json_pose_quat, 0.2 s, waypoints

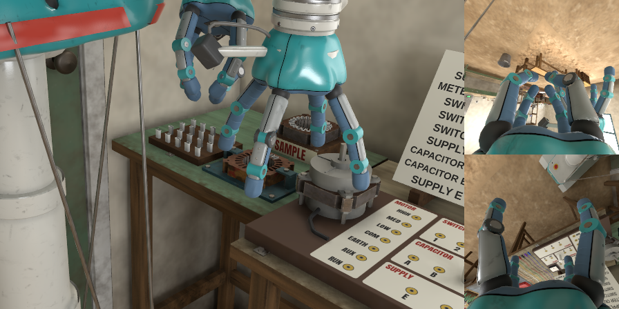R 419 -7 322, 0 0 -100, 0 100 0, 126, tips 0 -73 123, 72 0 123, 0 72 123, -72 0 123. L 301 21 363, 20 -52 -83, 32 84 -44, 18, tips 0 16 123, 16 0 123, 0 -16 123, -16 0 123. Base. Camera 610 -462 534, -45 80 -40, 86 51 6
{"right": {"position": [0.419, -0.007, 0.322], "rotation": [0.001, -0.001, -1.000, 0.000], "gripper": 0.126, "thumb": [0.000, -0.073, 0.123], "index": [0.072, 0.000, 0.123], "middle": [0.000, 0.072, 0.123], "ring": [-0.072, 0.000, 0.123]}, "left": {"position": [0.301, 0.021, 0.363], "rotation": [0.142, 0.132, 0.948, -0.253], "gripper": 0.018, "thumb": [0.000, 0.016, 0.123], "index": [0.016, 0.000, 0.123], "middle": [0.000, -0.016, 0.123], "ring": [-0.016, 0.000, 0.123]}, "base": [0.000, 0.000, 0.000]}

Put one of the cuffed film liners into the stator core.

{"right": {"position": [0.419, -0.007, 0.321]}, "left": {"position": [0.346, 0.049, 0.365], "rotation": [0.115, -0.144, 0.937, -0.295], "gripper": 0.019, "index": [0.016, 0.000, 0.124], "ring": [-0.016, 0.000, 0.124]}, "base": [0.000, 0.000, 0.001]}
